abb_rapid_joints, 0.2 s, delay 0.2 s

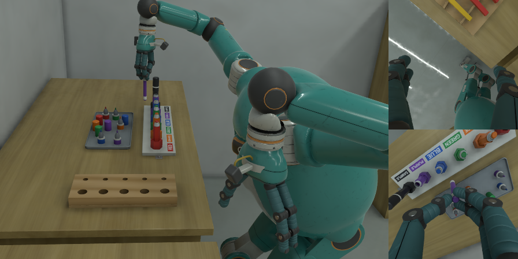R joints 121 108 -66 110 114 -104 -27, 422 -389 200, 3 4 -100, 48 88 5, 0, tips 0 -9 145, 12 8 146, -12 8 147. L joints 111 147 -62 119 -58 105 -49, 239 498 215, 0 0 -100, 57 -82 0, 126, tips 0 75 145, 12 -74 147, -12 -74 147. Torso joints 344. Base. Camera 434 1098 653, -12 -91 -40, -99 11 5
T_ROB_R: MoveAbsJ [120.6,107.8,-65.9,109.8,113.8,-103.6,-26.8], vmax, fine, tool0;
T_ROB_R: g_MoveTo 0.1;
T_ROB_R: Set_thumb [0.0,-9.4,145.2];
T_ROB_R: Set_index [11.5,7.8,146.1];
T_ROB_R: Set_middle [-11.5,7.8,146.8];
T_ROB_L: MoveAbsJ [110.6,146.8,-61.6,119.5,-58.5,105.2,-49.3], vmax, fine, tool0;
T_ROB_L: g_MoveTo 126.1;
T_ROB_L: Set_thumb [0.0,75.1,145.5];
T_ROB_L: Set_index [11.5,-74.1,146.5];
T_ROB_L: Set_middle [-11.5,-74.1,146.5];
Set_torso [344.3];
Set_base [0.0,0.0,0.0];

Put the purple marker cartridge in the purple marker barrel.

T_ROB_R: MoveAbsJ [116.7,117.1,-66.1,102.3,111.6,-105.5,-41.4], vmax, fine, tool0;
T_ROB_R: g_MoveTo 0.0;
T_ROB_R: Set_thumb [0.0,-4.7,143.0];
T_ROB_R: Set_index [11.5,4.6,145.0];
T_ROB_R: Set_middle [-11.5,3.5,145.2];
T_ROB_L: MoveAbsJ [110.5,146.8,-61.6,119.5,-58.5,105.2,-49.3], vmax, fine, tool0;
Set_base [-0.1,0.0,0.0];
